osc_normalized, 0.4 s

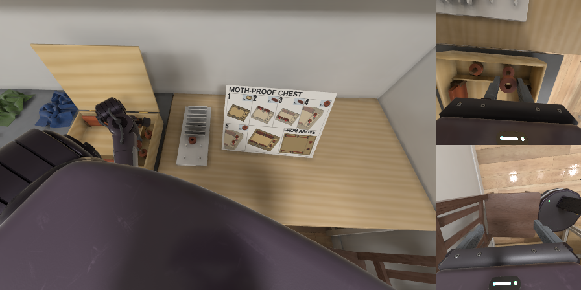R 30 -609 912, 0 0 -100, -42 91 0, 110. L 282 490 921, 0 0 -100, -91 -42 0, 37. Base. Head 27 61. Camera 110 30 1569, 43 22 -87, 46 -89 0

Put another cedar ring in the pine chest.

[0.000, 0.000, 0.000, 0.000, 0.000, 0.000, -1.00, 0.001, -0.002, -0.180, 0.000, 0.000, 0.000, 1.00, 0.000, 0.000, 0.000, 0.000, 0.000]
